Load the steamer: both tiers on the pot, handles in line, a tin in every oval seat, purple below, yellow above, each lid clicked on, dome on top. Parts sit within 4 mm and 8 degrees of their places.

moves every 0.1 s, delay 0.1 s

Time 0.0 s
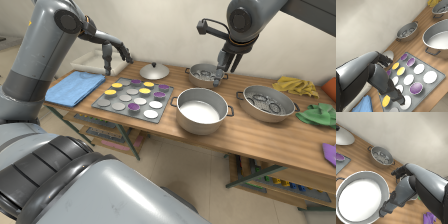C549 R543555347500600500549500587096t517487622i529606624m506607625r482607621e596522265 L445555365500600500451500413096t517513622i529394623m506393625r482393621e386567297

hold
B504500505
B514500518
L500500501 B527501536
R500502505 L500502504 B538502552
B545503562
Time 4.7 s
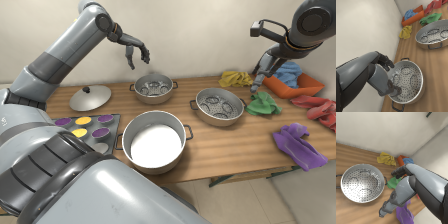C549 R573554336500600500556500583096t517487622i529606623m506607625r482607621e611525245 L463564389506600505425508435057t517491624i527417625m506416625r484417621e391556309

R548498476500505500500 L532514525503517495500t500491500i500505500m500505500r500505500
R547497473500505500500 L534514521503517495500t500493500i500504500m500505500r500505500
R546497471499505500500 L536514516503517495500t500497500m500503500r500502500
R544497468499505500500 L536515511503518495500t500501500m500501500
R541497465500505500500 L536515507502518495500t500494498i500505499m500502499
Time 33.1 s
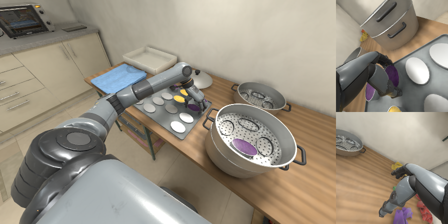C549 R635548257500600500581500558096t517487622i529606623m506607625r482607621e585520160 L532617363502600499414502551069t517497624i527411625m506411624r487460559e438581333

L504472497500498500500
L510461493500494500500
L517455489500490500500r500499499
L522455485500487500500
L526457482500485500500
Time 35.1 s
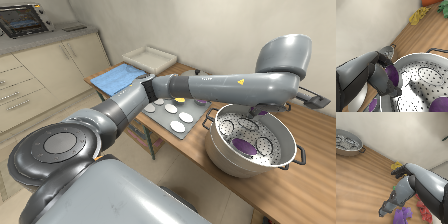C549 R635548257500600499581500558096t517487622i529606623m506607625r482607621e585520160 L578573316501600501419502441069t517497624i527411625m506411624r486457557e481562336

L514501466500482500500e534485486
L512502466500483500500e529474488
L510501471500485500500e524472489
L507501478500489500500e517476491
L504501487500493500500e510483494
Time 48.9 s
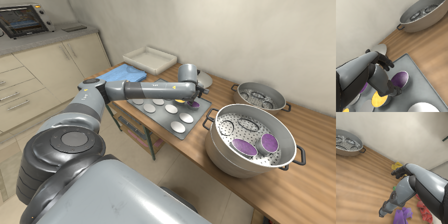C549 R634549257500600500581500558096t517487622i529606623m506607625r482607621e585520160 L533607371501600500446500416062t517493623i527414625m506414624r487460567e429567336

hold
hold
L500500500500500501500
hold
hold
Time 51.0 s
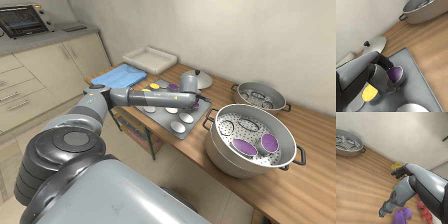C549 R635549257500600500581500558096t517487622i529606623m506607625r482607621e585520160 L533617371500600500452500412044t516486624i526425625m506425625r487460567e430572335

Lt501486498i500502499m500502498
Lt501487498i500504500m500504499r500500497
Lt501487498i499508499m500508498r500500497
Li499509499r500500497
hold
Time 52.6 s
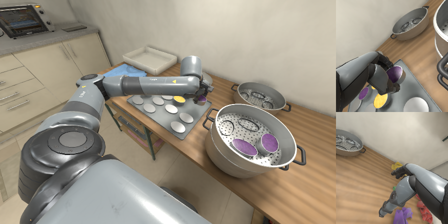C549 R635548257500600500581500558096t517487622i529606623m506607625r482607621e585520160 L537594361500600500427500431043t517483624i526424625m506424625r487458557e430561338

L509465480500519500500
L509468480500519500500
L509472480500519500500
L509478480499518500500e507490503
L509484480499518500500e508492503
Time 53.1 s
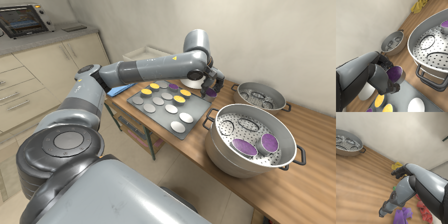C549 R635548257500600500581500558096t517487622i529606623m506607625r482607621e585520160 L542578351500600501409500458043t517483624i526424625m506424625r487458557e432555339

L509490480500518500500
L509495480500519500500
L509497480499519500500
L509499480499518500500
L509500480500518500500
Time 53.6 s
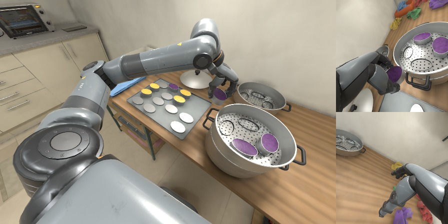C549 R635548257500600500581500558096t517487622i529606623m506607625r482607621e585520160 L547573340500600500400500493043t517483624i526424625m506424625r487458557e438554341

L509500480500518500500
L509500480500518500500
L509500480500519500500
L509500480500519500500
L508500480500518500500
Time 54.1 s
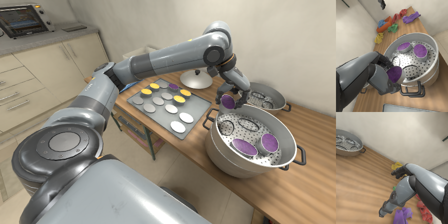C549 R634548257500600500581500558096t517487622i529606623m506607625r482607621e585520160 L552573328500600500405499531043t517483624i526424625m506424625r487458557e448556342

L508501481499518500500
L508501482499517500500
L506500486500513500500
L504500490500508500500
L502500495500504500500
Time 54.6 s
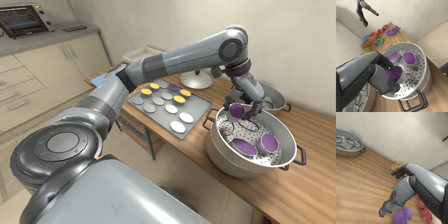C549 R634548257500600500581500558096t517487622i529606623m506607625r482607621e585520160 L556574318500600500418500557043t517483624i526424625m506424625r487458557e456557342

hold
hold
hold
L499508500
L499517500500501500500
L498525500
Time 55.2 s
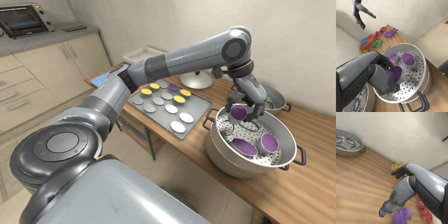C549 R635548257500600500581500558096t517487622i529606623m506607625r482607621e585520161 L557575318500600500419500559043t517483624i526424625m506424625r487458557e456558342

L498528500500501499500
L499525500500501499500e494510498
L499520500e495506499
L499514500
L500510500t500490499i500505500m500506499
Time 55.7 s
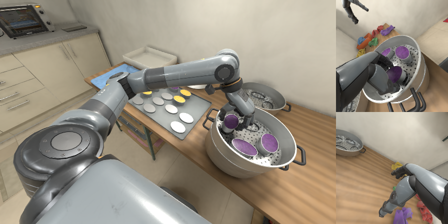C549 R635548257500600500582500558096t517487622i529606623m506607625r482607621e585520161 L556589318500600500420500560043t517483624i526424625m506424625r487458557e453564341

L500505500t500497500i500502500m500502500
Lt500501500i500499500m500499500
Lt500501500
Lt500501500i500498500m500498500
Lt500502500i500497500m500497500
Lt500504500i500496500m500496500
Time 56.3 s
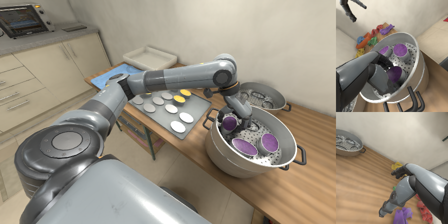C549 R635548257500600500581500558096t517487622i529606623m506607625r482607621e585520161 L556591318500600500420500560047t516486624i526422625m506422625r487458557e452565341

hold
Lr500501504
Lt501500500r500502506
Lr500502506
hold
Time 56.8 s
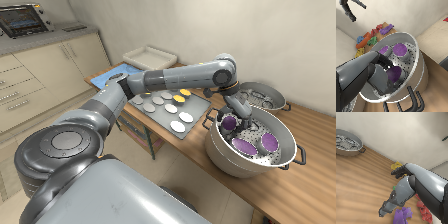C549 R635548257500600500581500558096t517487622i529606623m506607625r482607621e585520161 L556591318500600500420500560054t517488624i527419625m506418625r487460562e452565341

hold
L500490500
L500479500
L499471501500499500500r500500501
L498468502500498500500t500503500i500497500m500497500r500500502
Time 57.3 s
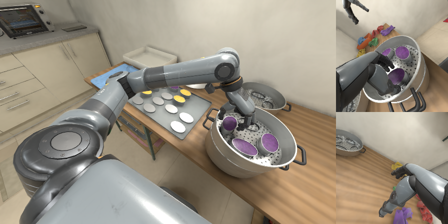C549 R635548257500600500581500558096t517487622i529606623m506607625r482607621e585520161 L556583318500600500420500560053t517488624i527418625m506418625r487460564e453561341

L496474506500494500500t500508500i501492500m500492500r500500502
L494482512500489500500t500514500i501487500m500487500r500500502
L491491516500485500500t500513500i501487500m500487500
L490496519499483500500
L490499519499482500500
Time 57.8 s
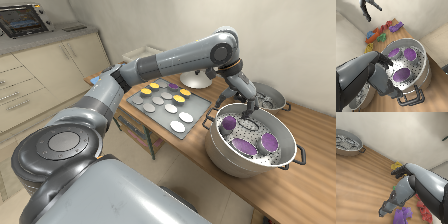C549 R635548257500600500581500558096t517487622i529606623m506607625r482607621e585520161 L552575325500600500409500541083t517503624i528403625m506404625r487460566e448557342

L490500520500481500500
L489500520501482500500
L489501519500482500500
L489503519500482500500
L490503520500482500500
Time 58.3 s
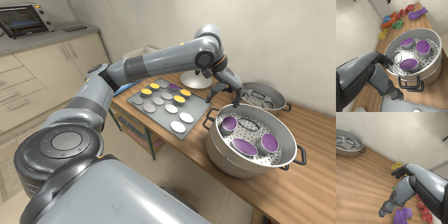C549 R635548257500600500581500558096t517487622i529606623m506607625r482607621e585520161 L547575334500600500401501511085t517504624i528403625m506403625r487460566e439556341

L490504520500481500500
L490504519500481500500e484496496
L489505519501482500500e485496496
L489506519501482500500e489497497
L489507519500482500500
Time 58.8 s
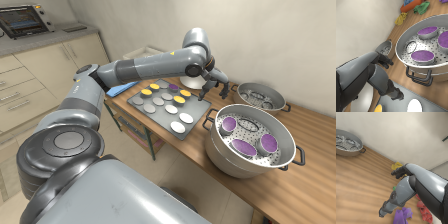C549 R635548257500600500581500558096t517487622i529606623m506607625r482607621e586520161 L541578346501600500404501472085t517504624i528403625m506403625r487460566e430555339

L490506520500482500500
L490507520500482500500
L489507519500481500500
L489508519500481500500
L490508520501482500500
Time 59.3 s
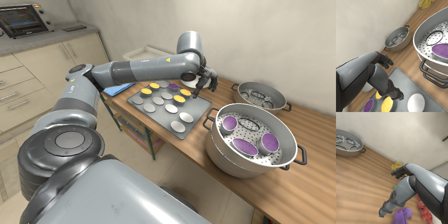C549 R635548257500600500581500558096t517487622i529606623m506607625r482607621e586520161 L535581357501600500419500441085t517504624i528403625m506403625r487460566e426555337

L490508520501482500500
L489509519500482500500
L489509519500482500500
L490508520501482500500
L490508520501482500500
